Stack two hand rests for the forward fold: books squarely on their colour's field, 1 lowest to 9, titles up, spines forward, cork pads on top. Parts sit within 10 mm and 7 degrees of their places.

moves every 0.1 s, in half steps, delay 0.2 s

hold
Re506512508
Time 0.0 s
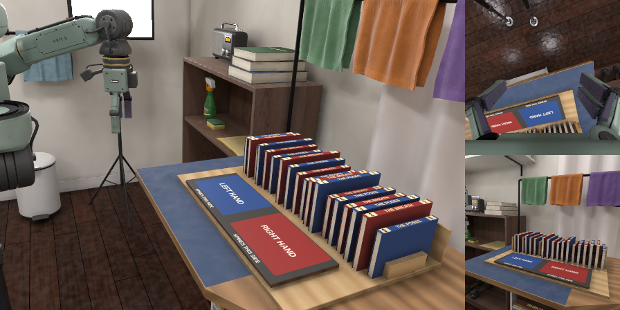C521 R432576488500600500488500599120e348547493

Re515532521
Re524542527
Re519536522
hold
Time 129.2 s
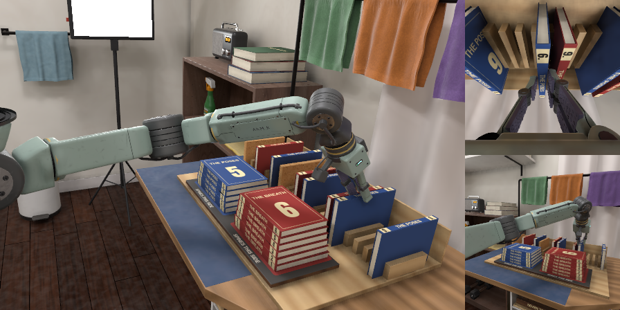C521 R581599449551582525456500590019e467573460

hold
hold
R500500500500500500488
hold
hold
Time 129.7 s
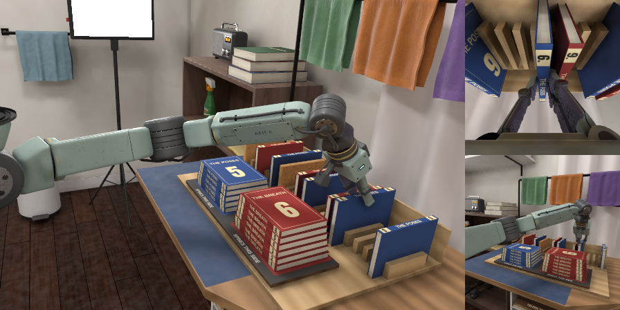C521 R582599450551582525456500590019e467573460

hold
hold
hold
R500498500
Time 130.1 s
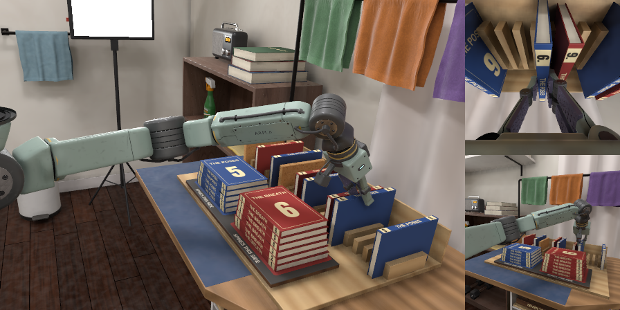C521 R582600450551582525456500590015e467573460

R500488500
R498474499
R495452497
R489434495
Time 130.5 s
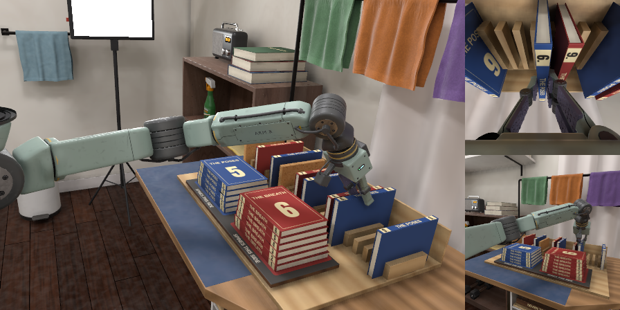C521 R582598450551582525456500590015e467572460

R482420491
R474414487e491454502
R463412482e486452507
R455414482e483458510
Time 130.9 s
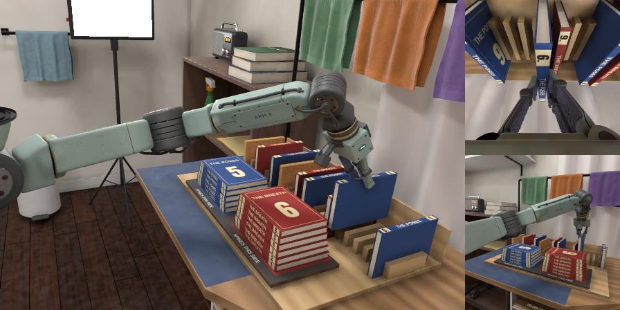C521 R579584448551582525456500590015e467564459

R451426489505506497500e475468522
R452442500509512496500
R452462510514518495500
R452474518516524494500
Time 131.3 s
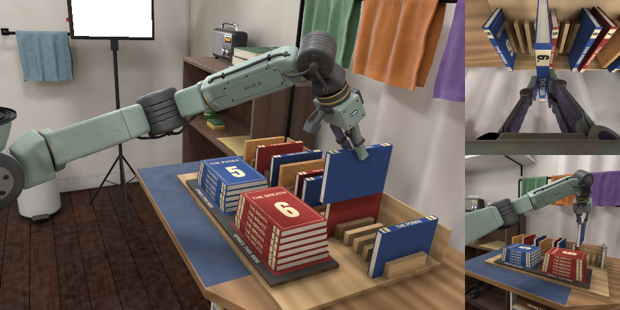C521 R569567445553581525459498591015e462557464

R452484527518528494500
R452494533520528495500
R451502537522530494500e433520559
R450506541523530492500e425522559
